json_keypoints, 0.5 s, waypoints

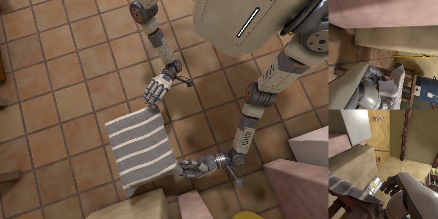R 362 -62 311, 99 7 -13, 12 15 98, 41, tips 15 19 125, 21 75 125, 4 75 126, -13 75 121, -28 76 109. L 486 172 277, 38 -87 32, -75 -8 66, 40, tips 15 -19 124, 21 -74 126, 4 -75 125, -12 -76 122, -27 -77 109. Camera 431 51 977, -12 -10 -99, -60 80 -1
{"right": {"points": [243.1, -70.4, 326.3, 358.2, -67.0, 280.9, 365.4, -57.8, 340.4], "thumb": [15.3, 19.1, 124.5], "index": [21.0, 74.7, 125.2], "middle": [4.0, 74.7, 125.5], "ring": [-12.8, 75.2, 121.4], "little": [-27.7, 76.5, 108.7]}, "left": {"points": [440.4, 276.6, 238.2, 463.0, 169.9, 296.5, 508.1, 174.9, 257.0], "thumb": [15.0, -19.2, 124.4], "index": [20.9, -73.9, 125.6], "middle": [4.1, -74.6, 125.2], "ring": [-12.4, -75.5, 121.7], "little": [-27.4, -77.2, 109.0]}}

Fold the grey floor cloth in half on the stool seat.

{"right": {"points": [243.0, -70.3, 326.2, 359.1, -65.5, 289.5, 364.2, -59.0, 331.6], "thumb": [15.5, 28.0, 124.5], "index": [21.0, 67.5, 125.2], "middle": [4.0, 63.0, 125.6], "ring": [-12.7, 65.2, 121.4], "little": [-27.8, 65.6, 108.8]}, "left": {"points": [440.4, 276.9, 238.2, 469.9, 170.9, 290.4, 501.2, 174.3, 263.0], "thumb": [15.1, -26.9, 124.4], "index": [20.9, -61.9, 125.7], "middle": [4.2, -64.6, 125.2], "ring": [-12.4, -65.4, 121.7], "little": [-27.5, -67.2, 109.0]}}
